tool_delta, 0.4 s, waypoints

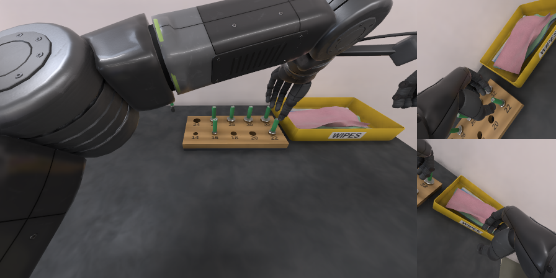R 415 147 247, 0 100 0, 5 0 100, 31, tips 15 24 124, 21 70 125, 4 70 125, -13 71 122, -28 72 109. L 195 198 319, -3 100 5, -39 3 -92, 24, tips 15 -27 124, 21 -66 125, 4 -66 125, -13 -67 121, -28 -68 109. Base. Head 0 22. Camera 305, 0 68 73, 100 0 0

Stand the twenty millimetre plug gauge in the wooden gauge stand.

R500500500500500500499t500500500i500500500m500499500r500500500l500500500 L364542494497506486499t500500499i500500500m500499500r500500500l500500500 B500500500 E500501
